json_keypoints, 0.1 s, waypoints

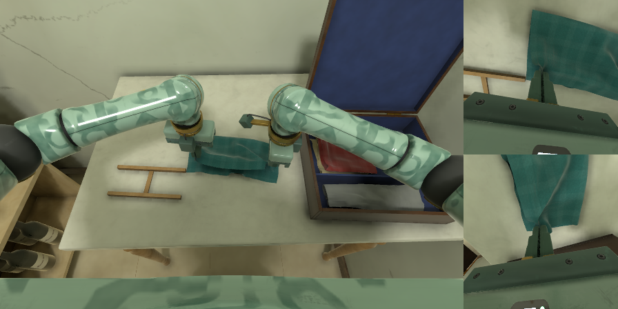R 431 -111 56, 3 0 -100, 99 -12 3, 2. L 459 97 53, 4 0 -100, -12 -99 0, 2. Base. Head 0 58. Camera 132 0 567, 53 0 -85, 0 -100 0
{"right": {"points": [427.3, -110.9, 175.8, 420.2, -109.6, 55.5, 441.6, -112.3, 56.1]}, "left": {"points": [454.9, 97.7, 173.1, 457.7, 86.4, 53.2, 460.4, 108.3, 53.2]}, "base": [0.0, 0.0, 0.000], "head": [0.001, 1.013]}

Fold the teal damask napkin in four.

{"right": {"points": [411.9, -109.0, 159.6, 404.7, -107.6, 39.3, 427.8, -110.4, 40.1]}, "left": {"points": [440.3, 99.1, 158.1, 444.0, 86.7, 38.1, 446.9, 110.7, 38.2]}, "base": [0.0, 0.0, 0.001], "head": [0.009, 1.012]}
